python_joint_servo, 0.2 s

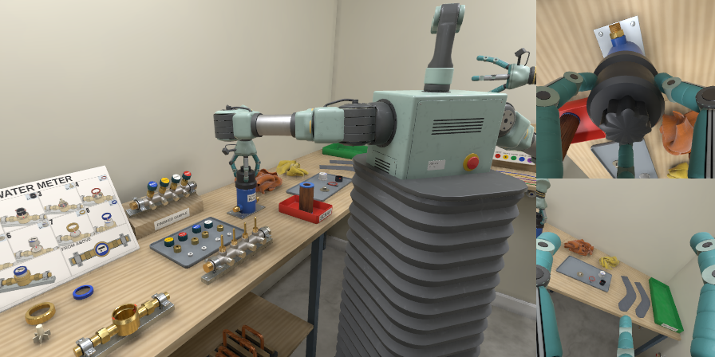R joints -3 62 75 119 -86 96 -127, 305 -420 543, 76 65 -7, 65 -76 -1, 142, tips 0 -82 147, 71 41 147, -71 41 147. L joints 83 58 -87 84 -127 105 45, 524 418 159, 0 0 -100, 61 79 0, 70, tips 0 42 146, 37 -21 147, -38 -21 147. Torso joints 473. Base. Camera -705 642 575, 92 -24 -33, -25 -97 0
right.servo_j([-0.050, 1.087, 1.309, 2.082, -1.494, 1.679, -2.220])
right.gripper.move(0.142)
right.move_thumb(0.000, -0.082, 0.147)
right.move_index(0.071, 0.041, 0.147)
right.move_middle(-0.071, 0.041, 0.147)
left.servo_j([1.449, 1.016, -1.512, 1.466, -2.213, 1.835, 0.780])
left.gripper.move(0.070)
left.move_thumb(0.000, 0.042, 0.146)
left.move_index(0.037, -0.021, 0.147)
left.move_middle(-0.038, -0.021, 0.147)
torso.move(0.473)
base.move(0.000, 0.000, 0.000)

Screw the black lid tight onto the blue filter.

right.servo_j([-0.050, 1.087, 1.311, 2.082, -1.494, 1.680, -2.221])
left.servo_j([1.505, 1.020, -1.602, 1.473, -2.154, 1.780, 0.113])
left.gripper.move(0.055)
left.move_thumb(0.000, 0.028, 0.143)
left.move_index(0.019, -0.010, 0.142)
left.move_middle(-0.017, -0.012, 0.142)
